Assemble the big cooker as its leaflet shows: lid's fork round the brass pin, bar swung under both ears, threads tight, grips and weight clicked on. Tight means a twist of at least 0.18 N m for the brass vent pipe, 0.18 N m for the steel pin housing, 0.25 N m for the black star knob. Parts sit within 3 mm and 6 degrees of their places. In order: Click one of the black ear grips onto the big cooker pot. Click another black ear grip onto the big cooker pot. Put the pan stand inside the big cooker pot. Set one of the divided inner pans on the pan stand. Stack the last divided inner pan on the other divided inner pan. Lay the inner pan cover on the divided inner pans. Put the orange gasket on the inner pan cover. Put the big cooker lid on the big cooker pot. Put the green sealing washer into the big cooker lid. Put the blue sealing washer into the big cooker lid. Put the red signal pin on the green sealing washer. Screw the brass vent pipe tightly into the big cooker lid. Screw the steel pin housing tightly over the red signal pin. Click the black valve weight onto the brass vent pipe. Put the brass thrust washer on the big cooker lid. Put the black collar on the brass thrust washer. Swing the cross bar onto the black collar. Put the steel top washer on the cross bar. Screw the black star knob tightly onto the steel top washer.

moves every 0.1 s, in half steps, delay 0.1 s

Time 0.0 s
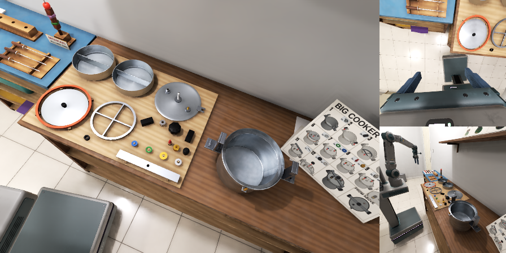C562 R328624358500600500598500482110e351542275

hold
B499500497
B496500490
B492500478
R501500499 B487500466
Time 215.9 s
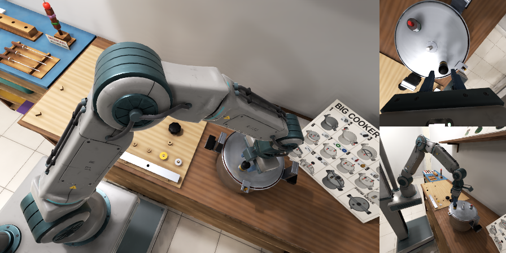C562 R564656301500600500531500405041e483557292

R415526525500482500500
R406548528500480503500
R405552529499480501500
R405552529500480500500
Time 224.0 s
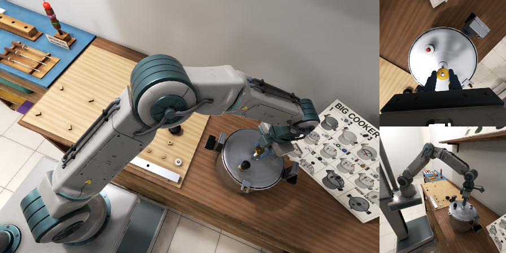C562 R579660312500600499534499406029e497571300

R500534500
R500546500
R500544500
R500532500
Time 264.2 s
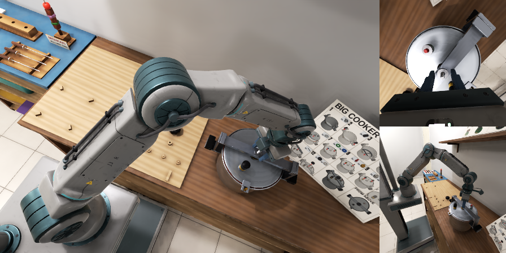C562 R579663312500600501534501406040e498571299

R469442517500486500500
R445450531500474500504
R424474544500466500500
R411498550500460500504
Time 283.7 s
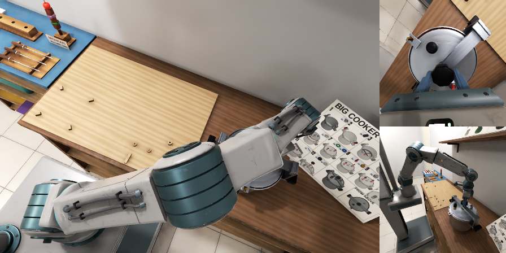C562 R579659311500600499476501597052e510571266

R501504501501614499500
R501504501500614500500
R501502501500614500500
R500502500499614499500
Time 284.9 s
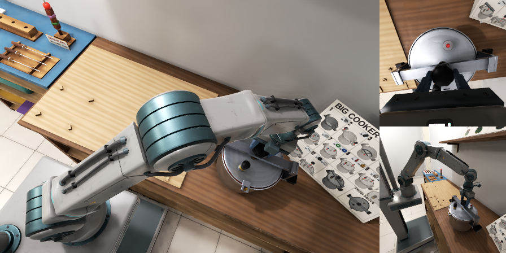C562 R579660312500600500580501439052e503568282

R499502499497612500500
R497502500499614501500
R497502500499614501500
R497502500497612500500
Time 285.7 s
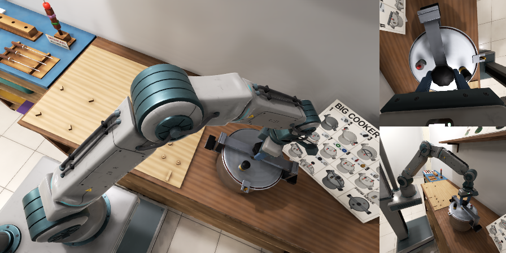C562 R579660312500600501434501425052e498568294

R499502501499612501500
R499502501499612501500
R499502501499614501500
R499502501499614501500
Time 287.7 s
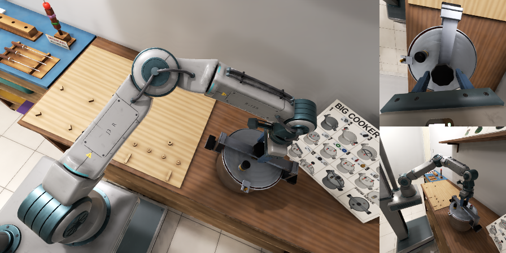C562 R579660312500600500513500599064e492590326

R500500500500466500500
R500498500500422500500e501484489
R499496499500394500500
R499500499500386500500
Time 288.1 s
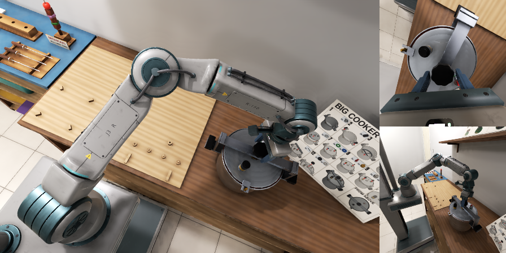C562 R579660312500600500467500594064e492587324

R500500500500384500500
R500500500500384500500e503476476
R500498500500386500500
R500500500500386500500
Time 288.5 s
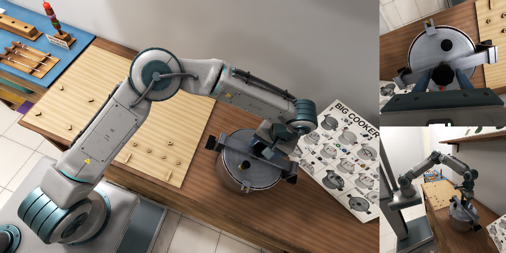C562 R579660312500600500408500538064e493582319

R499500499500384500500
R499500499501384501500e504480475
R500498500501386501500
R501500501500386500500
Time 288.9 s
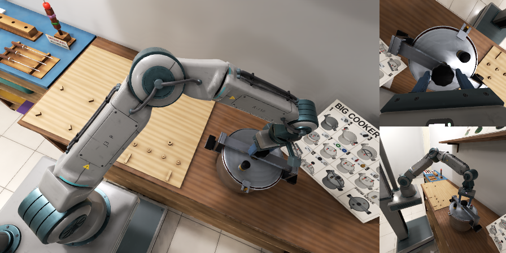C562 R579660312500600500410500457064e494577313

R500500500501384499500
R499500499500384500500
R500500500500386500500
R499500501500386500500
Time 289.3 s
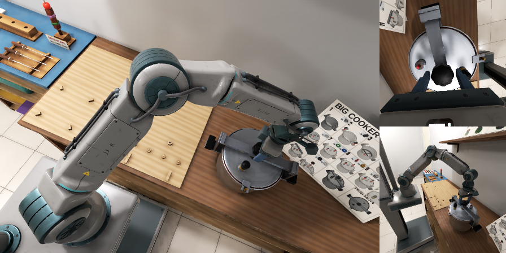C562 R579660312500600500472500404064e495573306

R497498500501386501500
R500500500501384501500e507490475
R503500500500384500500
R500500500500384500500
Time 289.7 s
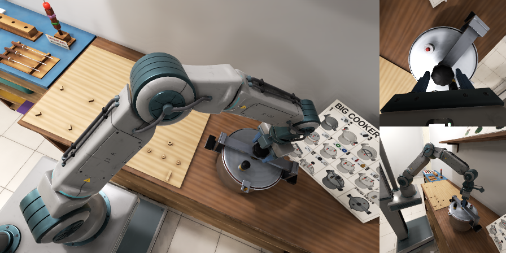C562 R579660312500600500553500415064e497571301

R499500499500386500500
R499500499500386500500
R500500500500386500500
R500500500501386501500
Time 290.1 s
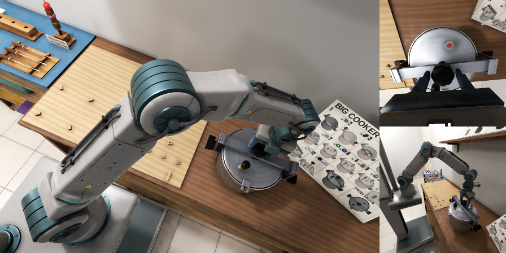C562 R579660312500600499598500482064e499568294

R500500500501384501500
R500500500501384499500
R499498501501386499500e504496478
R500498500500386500500
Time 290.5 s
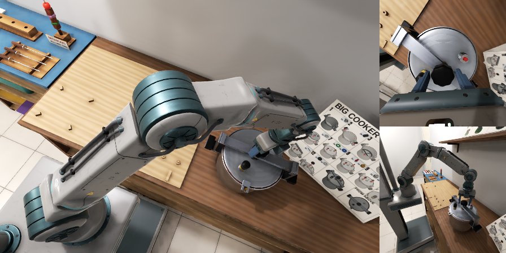C562 R579660312500600500579500561064e500567288

R500500500500384500500
R501500499500386500500
R500500500500418500500
R499500501500464500460
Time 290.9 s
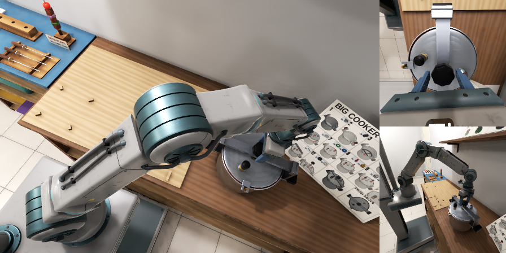C562 R579660312500600499516501599064e502567283

R499502501501492501460
R500500500501500501460
R500500500500502500490
R500500500501502499490
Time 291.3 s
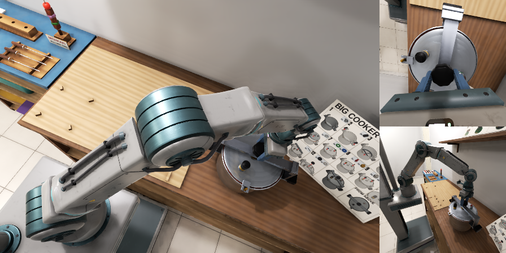C562 R579660312500600499513501599052e502567283

R500500500501500499490
R500500500500500500500
hold
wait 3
R500502500500544500500
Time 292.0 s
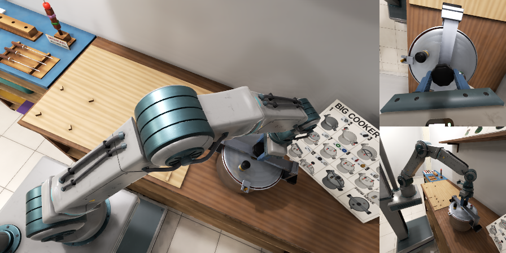C562 R579660312500600499513501599052e502567283

R500502500500588500500
R500504500500608500500
R500504500500608500500
R500504500500608500500
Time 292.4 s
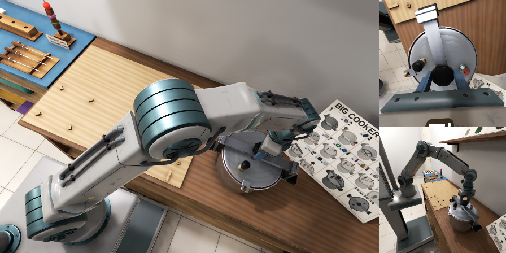C562 R579660312500600500567500575052e501568287

R500504500500610500500
R500504500500610500500
R500504500499608499500e490506533
R500504500499608499500
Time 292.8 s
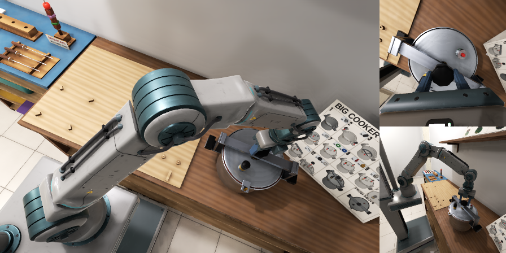C562 R579660312500600500600500505052e499569293

R500504500497610500500
R500504500497610500500
R499504499500608500500
R499502499500608500500
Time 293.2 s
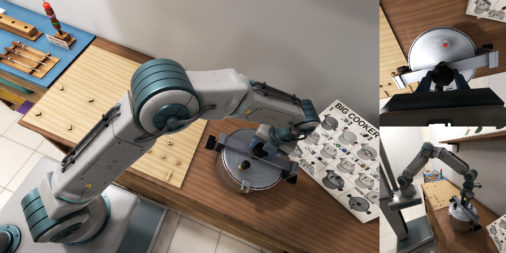C562 R579660312499600500574500432052e497570299

R499502499499610501500
R500502500499610501500e492516536
R500502500499608501500
R500502500499608501500
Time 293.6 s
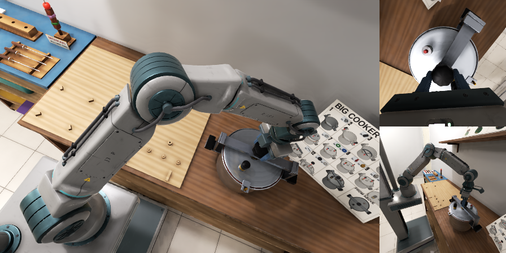C562 R579660312500600501504501400052e496573305

R500502500499610501500
R500502500499610501500
R500502500499608501500
R500502500499608501500
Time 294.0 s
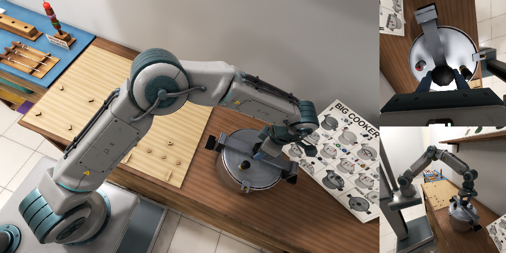C562 R579660312500600501431501427052e494575310

R500502500499610501500e494524535
R500502500499610501500
R500502500497608503500
R500502500497608503500
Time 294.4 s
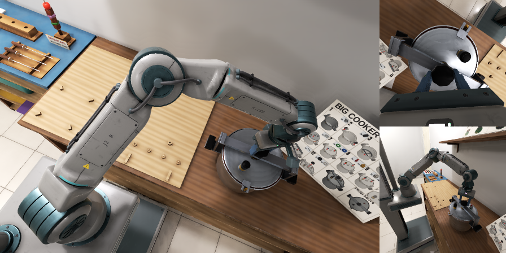C562 R579660312501600501400501498052e493580317

R500502500500608503500
R500502500500608503500
R500502500500610503500e501532526
R501502501500610503500
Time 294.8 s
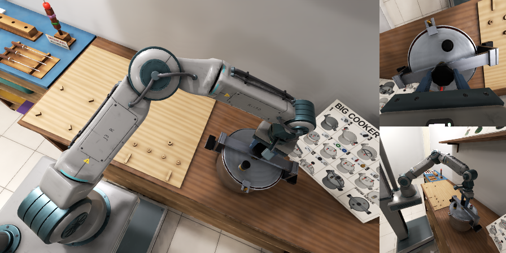C562 R579660312501600500428501569052e492585322

R501502501501604501500
R501502501501584501500
R501502501501562501500
R501502501503550500500
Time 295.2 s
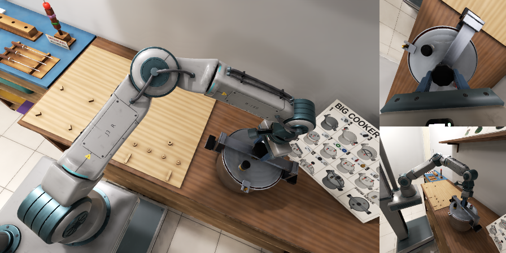C562 R578660312501600499488501599052e492589326

R501502499503548500500e503532519
R503502500503538500500e504560534
R501500501503520500500
R501500501503504500514
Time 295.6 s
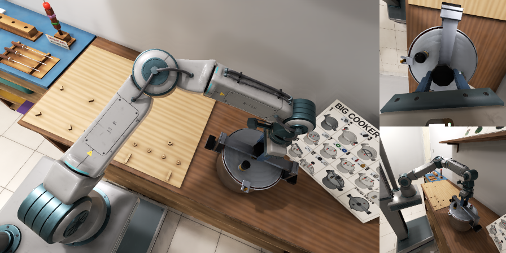C562 R578661312500600499518501598052e492597330

R501500501501500499512
hold
hold
R500500497501478501500
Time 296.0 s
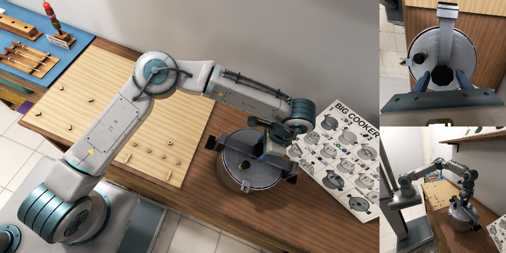C562 R579661312501600499519501598064e492597331

R501498499501434501500e502490493
R500498500500400500500
R499498501500386500500
R499500499500384500500e498472483
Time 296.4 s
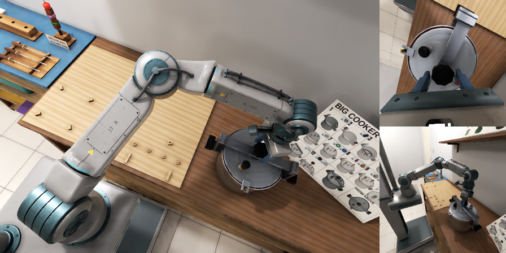C562 R579660312500600500468501595064e492593328

R501500499501384499500
R500500500500386500500
R500498500500386500500e500476482
R500498500500384500500
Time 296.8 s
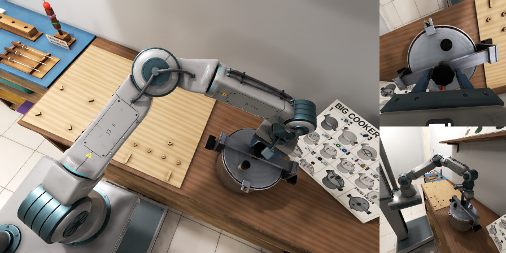C562 R579660312500600500408500540064e492588324

R499500501500384500500
R499500499501384499500e501474477
R499500499501386501500
R500500500500386500500
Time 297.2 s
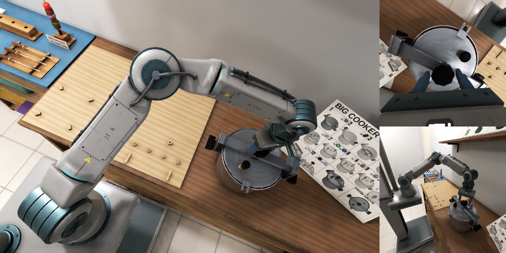C562 R579660311500600500409500458064e493583319

R500498500500386500500
R500500500500384500500
R500500500500384500500e506482476
R500500500500384500500
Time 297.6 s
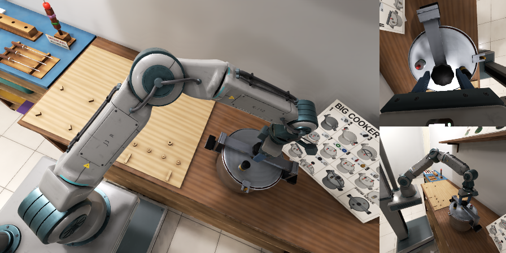C562 R579660312500600500471500404064e494578313

R499500501500386500500
R500500500500386500500
R500500500500386500500
R500500500501384501500e506486473
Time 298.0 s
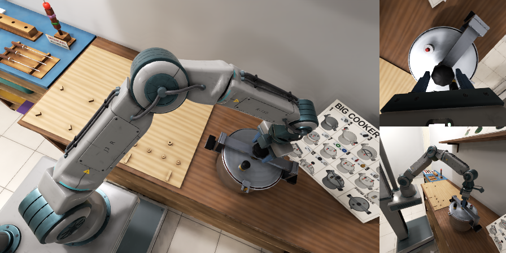C562 R579660312500600500551500414064e495573307

R500498500501384501500
R500500500500386500500
R499500499501386499500
R499500499500386500500
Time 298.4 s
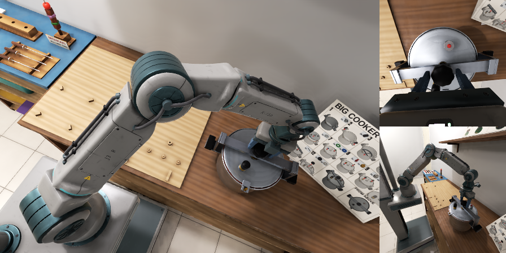C562 R579660312500600500598500480064e497571301

R500500500500384500500e507492475
R501500501500384500500
R500498500500386500500
R499498499500386500500
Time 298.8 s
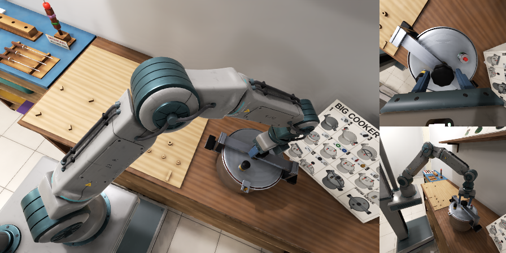C562 R579660312500600499580500560064e498569295

R500500500501384501500
R500500500501406501500
R500500500501450499500
R499500501501486499460
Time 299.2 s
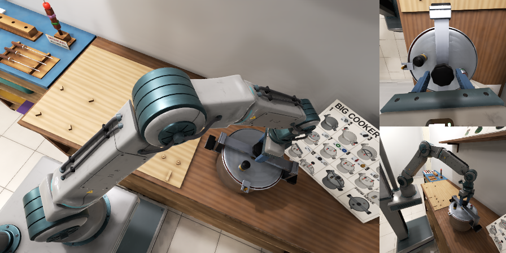C562 R579660311500600500520500598064e500568290

R500500500500500500460
R501500499500502500460
R500500500500500500490
R500500500500500500490
R500500500500500500490
hold
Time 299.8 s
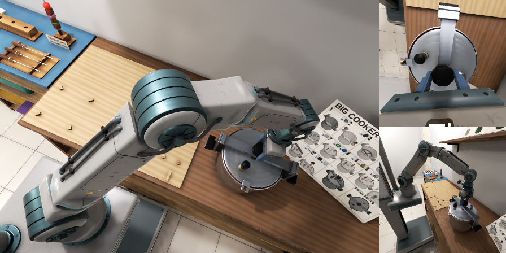C562 R579660312500600500518500598052e500568290

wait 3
R500502500500546500500e496506520
R500502500500594500500
R500502500500616500500
R500502500500616500500
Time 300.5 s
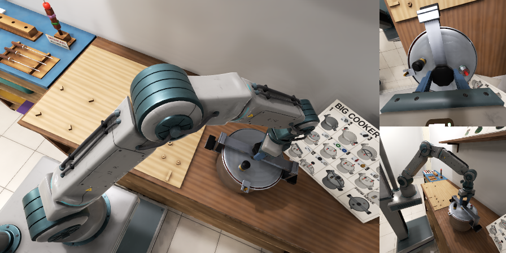C562 R579660312500600500565500576052e498569294

R501502499499616501500
R501502499499616501500
R501502499499614501500e492514536
R499502499499614501500
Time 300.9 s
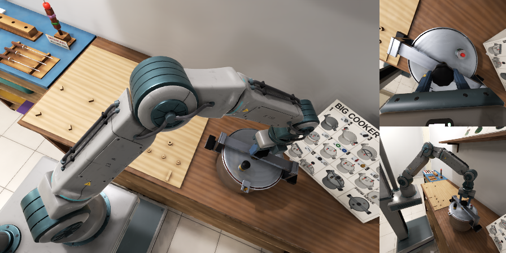C562 R579660312500600500600500502052e497570300

R499502499499616501500
R499502499499616501500
R499502499499614501500
R499502499499614501500e495520534
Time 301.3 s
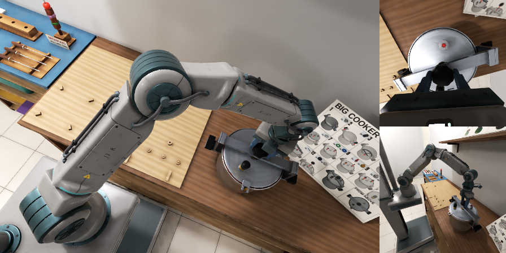C562 R579660312500600500569500428052e495573306

R499502499499616501500
R499502499500616503500
R499502499501614501500
R497502500500614500500e494524532
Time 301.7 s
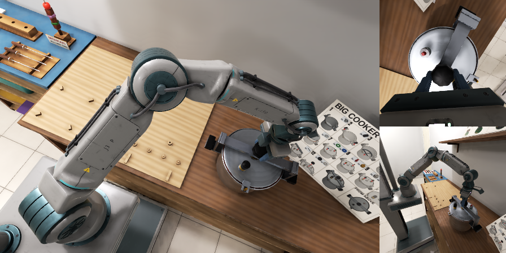C562 R579661312500600500492500400052e494577312

R499502501500616500500
R499502501500616500500
R499502501500614500500
R499502501500614500500e497526530
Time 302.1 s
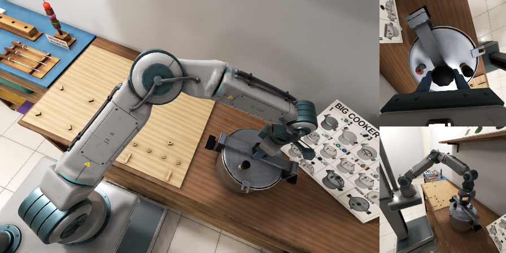C562 R579661311500600500421500439052e493582318

R500502500500616500500
R500502500500616500500
R501502501500614500500e499530525
R501502501500614500500
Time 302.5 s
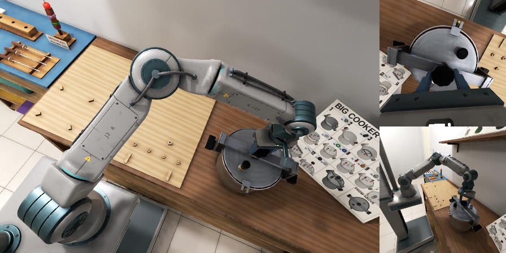C562 R579661311501600500402500518052e492587324

R501502501499616501500
R501502501500616500500e502530520
R501502501500614500500
R501502501501608501500
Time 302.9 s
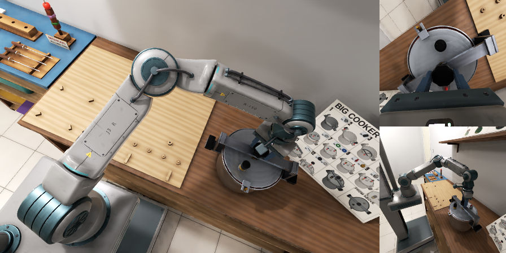C562 R578661311501600500447501585052e492593328

R501502501501570501500
hold
R501502501500508500500
hold
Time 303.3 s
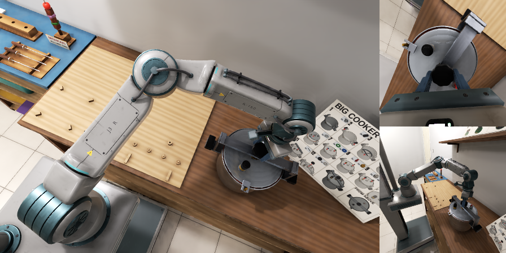C562 R578661312500600500473501596052e492595329

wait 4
R501498501
R501496501500502500500
R500494500
R500492500500500500500
hold
R499492499500498500500
R499490499
Re499500501
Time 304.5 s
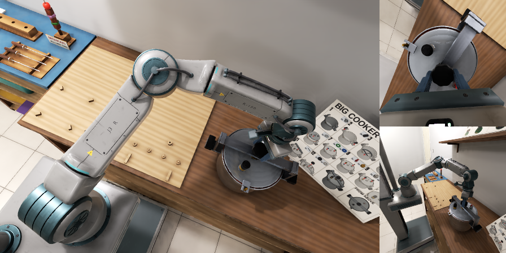C562 R578661312500600499473501596052e492594329

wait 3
R499492499
hold
R497492497
hold
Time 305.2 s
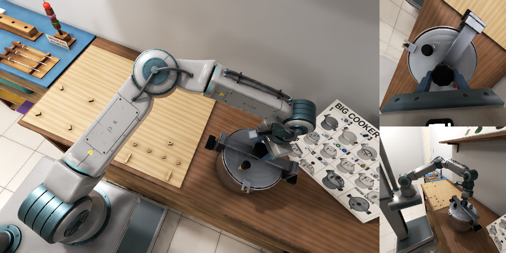C562 R578660311500600500472501596052e492594329

R497496500
R499498499
R499500499
R499500499
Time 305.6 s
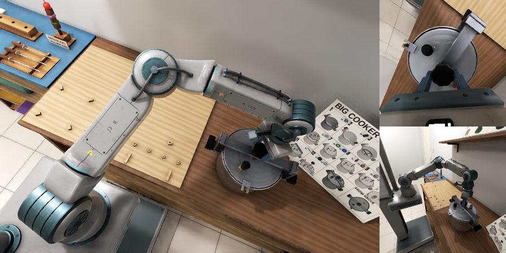C562 R578661311500600500472501596052e492595329

hold
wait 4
R499500499500500500514
R499500499500500500512
hold
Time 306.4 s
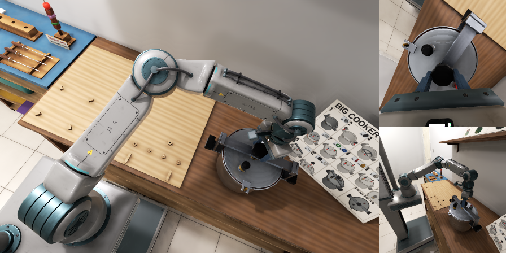C562 R578661311500600500472501596066e492595329

hold
hold
hold
R500478500
R497454500500500500503
